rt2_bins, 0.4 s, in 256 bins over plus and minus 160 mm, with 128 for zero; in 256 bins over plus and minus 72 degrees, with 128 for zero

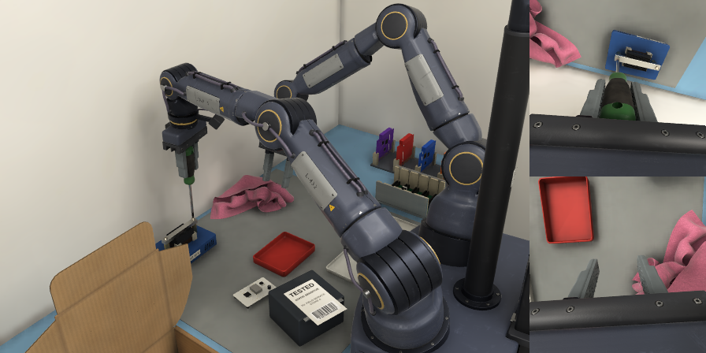R 530 -145 134, 3 34 -94, 100 -8 0, 50. L 657 37 226, 5 -1 -100, -6 100 -1, 32. Base. Camera -202 952 939, 49 -70 -52, -83 -55 -5

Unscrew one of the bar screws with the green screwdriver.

0 128 128 128 128 128 128 139 128 129 128 132 129 43 255 128 128 128
